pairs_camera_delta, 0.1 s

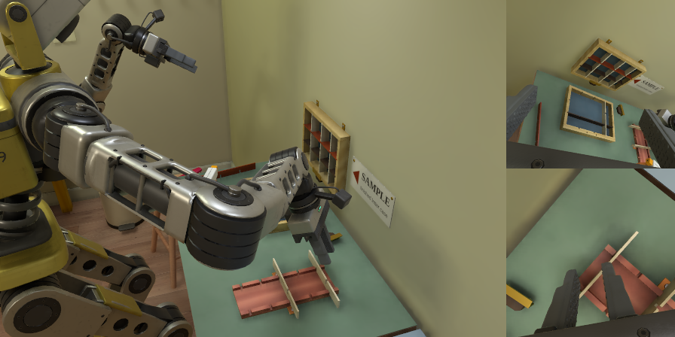R 148 171 833, 40 84 36, -35 50 -79, 25. L -163 -273 1090, 90 41 14, 10 12 -99, 110. Base. Camera 666, -3 -85 -52

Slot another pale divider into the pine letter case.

R: position x=+0 y=+1 z=+0 rotation rx=+0.2 ry=+8.3 rz=+4.6 | base forward=+0 left=+0 turn_left=+0.0
